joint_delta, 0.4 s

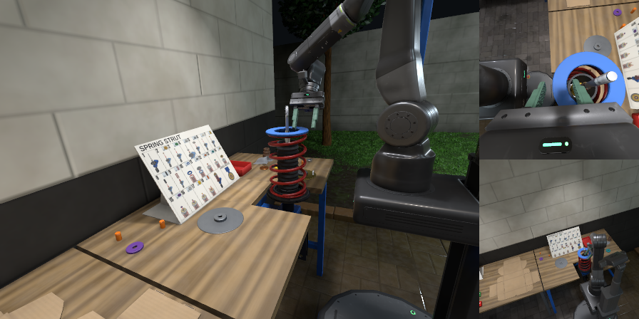R joints 20 15 107 34 75 55, 345 -34 280, -1 58 -82, 100 1 0, 54. Torso joints 518. Base. Camera 165 751 418, 47 -83 -30, -88 -47 -8

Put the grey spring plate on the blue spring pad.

R458423506501532576506 B500500500
